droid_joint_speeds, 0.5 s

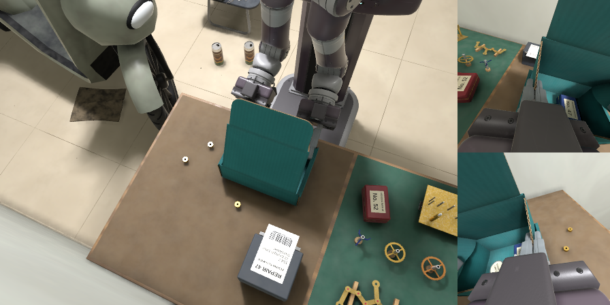R joints -26 42 51 94 29 -75 6, 507 -88 129, 93 -7 -37, -9 -100 -4, 6. L joints -26 66 15 117 29 -86 11, 504 92 124, 94 8 -33, 9 -100 3, 6. Torso joints 788. Base. Camera 879 135 926, -35 -25 -91, -41 91 -9

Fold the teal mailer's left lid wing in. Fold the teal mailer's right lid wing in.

[-0.01, 0.26, 0.10, -0.20, -0.04, -0.46, 0.06, 0.72, 0.17, 0.17, 0.28, -0.28, -0.31, -0.52, -0.17, 1.00, -0.008, 0.000, 0.000, 0.000]
